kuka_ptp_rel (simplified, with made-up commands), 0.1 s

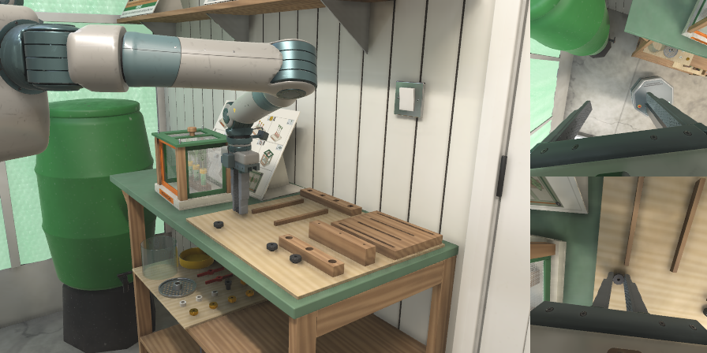R joints 88 54 -112 111 -100 68 -95, 534 -319 28, 0 0 -100, -43 -90 0, 25. L joints 110 79 -83 128 -70 108 -127, 397 419 339, 0 0 -100, 0 -100 0, 128. Torso joints 784. Base. Camera -484 -1012 456, 83 50 -26, 52 -86 0

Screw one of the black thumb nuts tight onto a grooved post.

R: PTP_REL {A1 1.02, A2 -1.05, A3 0.90, A4 -2.28, A5 2.50, A6 0.93, A7 -2.38}
R: GRIP(14.8)
